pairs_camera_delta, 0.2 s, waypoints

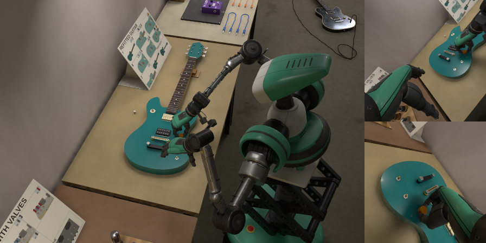R -7 65 1756, 3 67 74, -97 20 -15, 8, tips 15 30 124, 15 61 125, 7 45 63, -10 43 57, -21 42 52. L -6 139 1425, 3 68 74, 83 39 -39, 96, tips 15 12 123, 21 -106 124, 4 -106 125, -13 -107 122, -28 -104 102. Base. Camera 1400, -3 -68 -74

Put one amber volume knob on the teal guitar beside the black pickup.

R: position x=+1 y=+2 z=+2 grip=-8 thumb thumb_x=+4 thumb_y=+28 thumb_z=-11 index index_x=+6 index_y=-29 index_z=-14 middle middle_x=+0 middle_y=+0 middle_z=+0 ring ring_x=-1 ring_y=+0 ring_z=+0 little little_x=+0 little_y=+0 little_z=+0 | L: position x=+0 y=+0 z=+0 | base forward=+0 left=+0 turn_left=+0.0
